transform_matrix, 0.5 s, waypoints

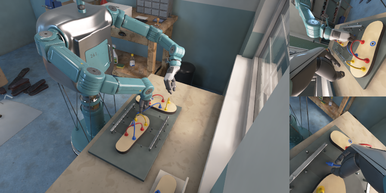R 466 -66 44, -8 -34 -94, -2 94 -34, 8, tips 15 30 124, 16 63 125, 6 44 75. L 587 74 151, 39 -10 -92, 18 98 -4, 9, tips 15 -30 124, 15 -64 126, 7 -44 74. Base. Camera 806 -745 817, -33 68 -65, 89 46 3
right matrix: -0.997 -0.018 -0.075 0.466 0.009 0.939 -0.343 -0.066 0.077 -0.342 -0.936 0.044; gripper: 0.008; thumb: 0.015 0.030 0.124; index: 0.016 0.063 0.125; middle: 0.006 0.044 0.075
left matrix: -0.904 0.176 0.389 0.587 0.147 0.984 -0.103 0.074 -0.400 -0.036 -0.916 0.151; gripper: 0.009; thumb: 0.015 -0.030 0.124; index: 0.015 -0.064 0.126; middle: 0.007 -0.044 0.074
base: 0.000 0.000 0.000

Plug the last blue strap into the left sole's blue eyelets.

right matrix: -0.997 -0.017 -0.075 0.466 0.010 0.939 -0.342 -0.067 0.076 -0.342 -0.937 0.043; gripper: 0.001; thumb: 0.015 0.036 0.124; index: 0.016 0.059 0.125; middle: 0.006 0.043 0.074
left matrix: -0.904 0.176 0.389 0.587 0.147 0.984 -0.103 0.074 -0.401 -0.036 -0.916 0.150; thumb: 0.015 -0.029 0.125; index: 0.015 -0.065 0.126; middle: 0.007 -0.043 0.074
